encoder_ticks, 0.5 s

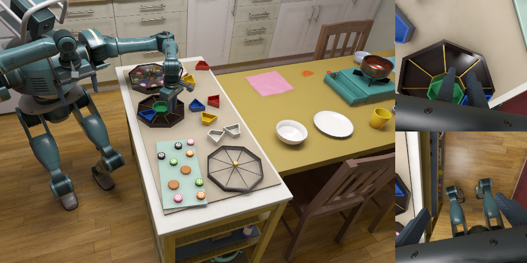R joints 125 11 -88 92 -55 97 -97, 352 21 254, 0 0 -100, 0 -100 0, 110. L joints 93 69 -84 102 94 -99 52, 437 366 85, 0 -1 -100, 32 -95 1, 20. Torso joints 259. Base. Camera 1279 -212 937, -54 47 -70, 62 78 5
3475,2179,1046,3092,1424,3153,947,110,3112,2834,1098,3206,3113,920,2639,20,259,0,0,2048

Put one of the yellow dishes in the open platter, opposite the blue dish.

3477,2178,1048,3089,1426,3157,946,110,3107,2748,1081,2789,3048,934,2435,20,257,0,0,2048
